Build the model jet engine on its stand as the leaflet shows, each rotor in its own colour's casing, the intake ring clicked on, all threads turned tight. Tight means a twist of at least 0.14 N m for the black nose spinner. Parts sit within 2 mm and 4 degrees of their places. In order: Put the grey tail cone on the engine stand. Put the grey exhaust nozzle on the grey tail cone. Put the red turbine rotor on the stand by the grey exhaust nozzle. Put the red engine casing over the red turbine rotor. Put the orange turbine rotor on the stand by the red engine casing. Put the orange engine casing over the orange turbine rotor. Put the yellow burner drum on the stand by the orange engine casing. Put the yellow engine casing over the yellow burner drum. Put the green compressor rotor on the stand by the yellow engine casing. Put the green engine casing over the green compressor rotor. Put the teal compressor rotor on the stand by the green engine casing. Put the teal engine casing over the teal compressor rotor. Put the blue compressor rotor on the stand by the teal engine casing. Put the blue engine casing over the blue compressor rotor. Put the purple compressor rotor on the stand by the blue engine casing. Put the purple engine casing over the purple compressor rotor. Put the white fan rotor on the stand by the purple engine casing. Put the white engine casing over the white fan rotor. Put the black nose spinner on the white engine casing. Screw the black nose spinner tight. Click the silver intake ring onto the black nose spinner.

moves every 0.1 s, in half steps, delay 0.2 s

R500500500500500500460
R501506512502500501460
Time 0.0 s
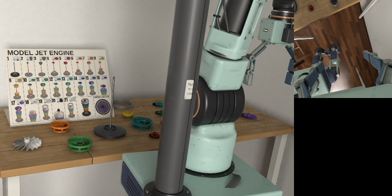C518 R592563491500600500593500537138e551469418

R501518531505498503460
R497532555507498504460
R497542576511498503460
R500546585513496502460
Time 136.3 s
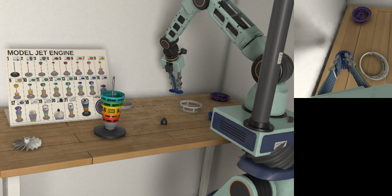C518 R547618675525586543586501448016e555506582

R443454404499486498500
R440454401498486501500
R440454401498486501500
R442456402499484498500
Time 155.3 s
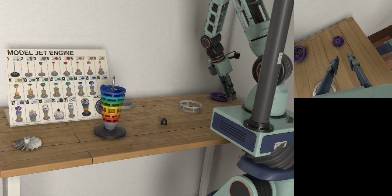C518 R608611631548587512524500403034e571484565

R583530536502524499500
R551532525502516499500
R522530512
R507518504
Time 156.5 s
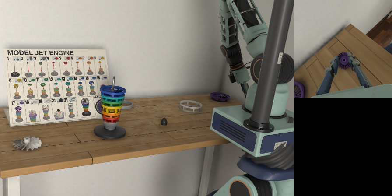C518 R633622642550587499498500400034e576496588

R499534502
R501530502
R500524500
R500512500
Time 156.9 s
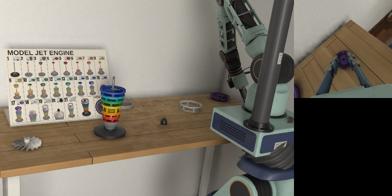C518 R633629643550587499498500400034e575501592

hold
hold
R500500500500500500466
hold
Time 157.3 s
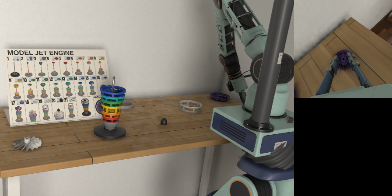C518 R633632643550587499498500400034e574504593

hold
hold
hold
hold
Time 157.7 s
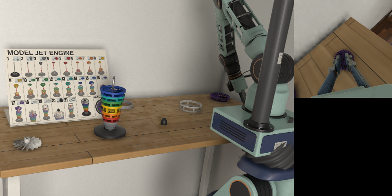C518 R633632643550587499498500400017e574504594

hold
hold
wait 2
R498478499
R491454496500498500500
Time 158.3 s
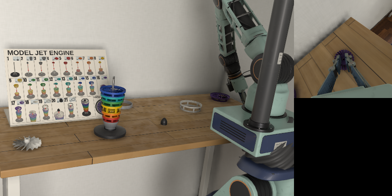C518 R633632643550587499498500400016e574504594

R475436484500492500500e502448449
R455432474500486500500e496440430
R429438462499478498500e484442415
R408450450499472498500
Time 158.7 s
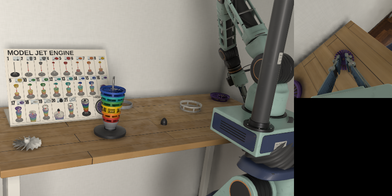C518 R630624641549587501501500400016e575497587

R398458444499470498500
R396462443498470499500
R396462443498468499500
R394462443498468501500
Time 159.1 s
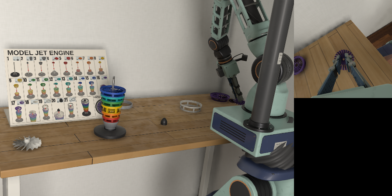C518 R612612631549587512522501402016e571484566

R396462443498468501500
R393462441498468501500
R393462441498468501500
R392462444498468499500
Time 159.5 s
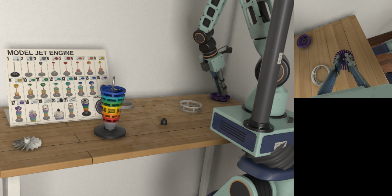C518 R589603619544586523545501411016e575476547

R392462444498468499500
R392462442498468501500
R393460441500468500500
R392460442500468500500
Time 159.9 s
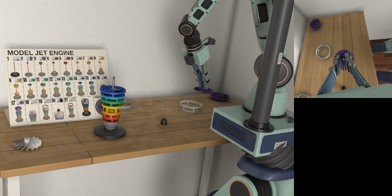C518 R566594606538586533566500425016e582472538

R392462444498468501500
R392462442498466501500
R393462441500466500500
R393460441500468500500
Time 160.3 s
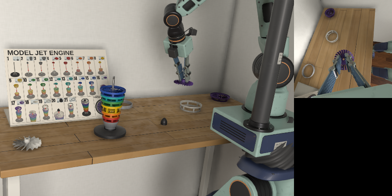C518 R542585594529586542582500443016e584471533

R395462445498468501500
R395462445498466501500
R394460443500466500500
R393460441501468502500
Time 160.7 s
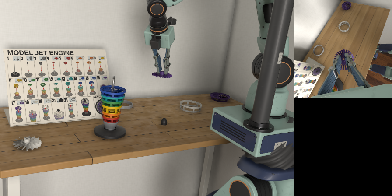C518 R519577581518587547594500465016e580472530

R393462441501468502500
R398464444500468500500
R408470450500470500500
R423482458501474502500
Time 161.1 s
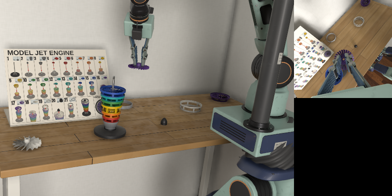C518 R496568568506587550599500489016e573475526

R447498474501482502500
R468510484501490502500
R486514494
R497508497
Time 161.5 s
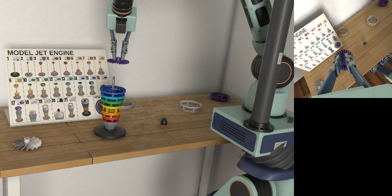C518 R480564559497587550600499507016e565479524

R500504500
hold
R501502502
hold
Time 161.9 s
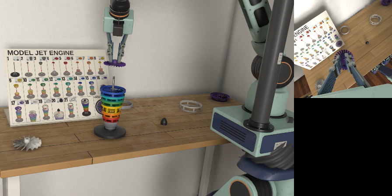C518 R477566558495586550600500510016e564480523

hold
hold
R500514500
R499530498
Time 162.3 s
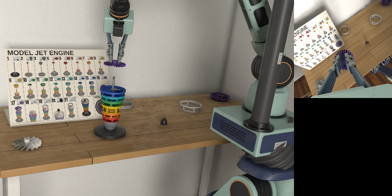C518 R477566558495586550600500510016e564480523

R499538498
R502536499
R500528500
R500520500
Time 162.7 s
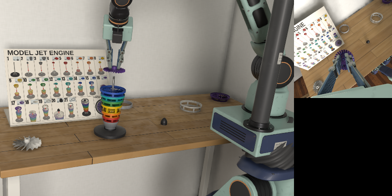C518 R477573558495586550600500510016e563481523

R500514500
R500510500
R500506500
hold
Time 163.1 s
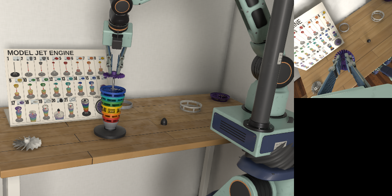C518 R477577558495586550600500510016e561482523

hold
hold
R500522500
R500546500
R500554500
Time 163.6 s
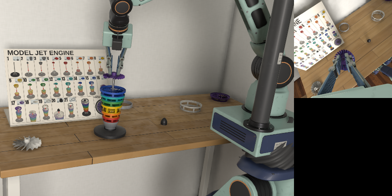C518 R477578558495587550600500510016e561482523

R500548500
R500530500
R500518500
R500508500
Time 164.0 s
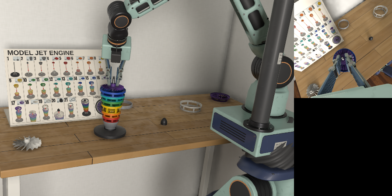C518 R477589558495586550600500510016e557484522

R500504500500500500518
hold
R500502500
hold
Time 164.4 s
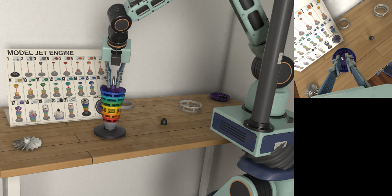C518 R477590558495586550600500510021e556485522

hold
hold
R502480493
R502454487500500500540
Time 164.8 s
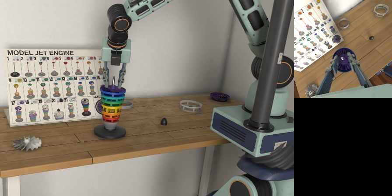C518 R477590558495586550600500510034e556485521

R505428482500500500540
R514420490500502500540
R537436520500506500540
R564466554500512500540
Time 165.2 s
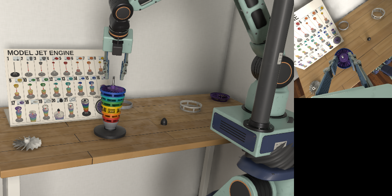C518 R478581556495586550600500510041e560482522

R578498582499514498540
R581520593499516498540
R582530597500516500529
R584532594500516500500
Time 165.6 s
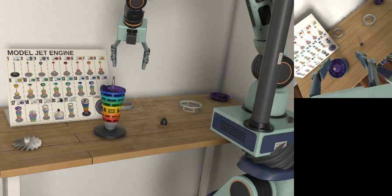C518 R492573568499587550600500501102e571476526

R584532594500516500500
R582530595499516498500
R584530594499516498500
R581528593502514499500
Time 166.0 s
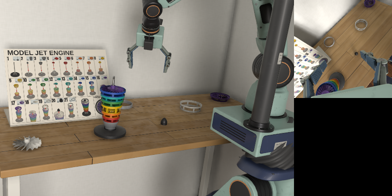C518 R508579586504587550600501491124e577473531

R581528593502514499500
R584530594500516500500
R582530595500516500500e486508523
R582530595502514499500
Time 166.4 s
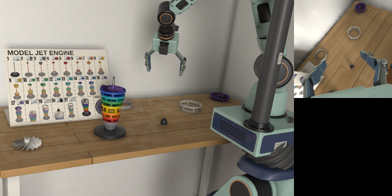C518 R528587610511587549598500478124e579473536

R581530593502514499500
R582528595502516499500
R582528595500514500500
R582530595500514500500
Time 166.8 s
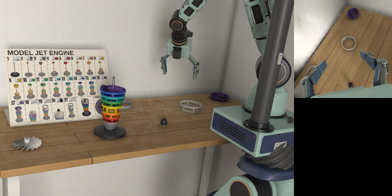C518 R547594631517587547594500467124e575475543

R584530596502516499500
R582528595502514499500
R579528594502514499500
R582530595502514501500
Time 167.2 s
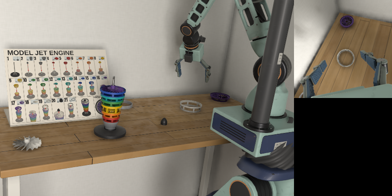C518 R565600652522587544590499456124e571481557

R582530595502514501500
R579530594502514499500
R580530596502516499500
R580530596500514500500
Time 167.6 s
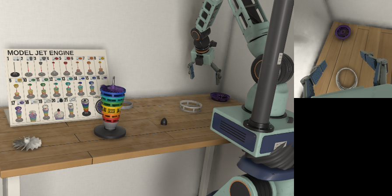C518 R583607672527587542584500446124e572488574

R579530594502514501500
R579532592502514501500
R567534581502512499500
R554536565502508499500
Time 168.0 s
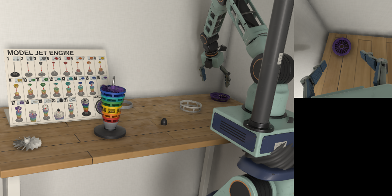C518 R601614693532587538577500436124e577501592

R531536541502504501500
R512532519502502501500
R500518506
hold
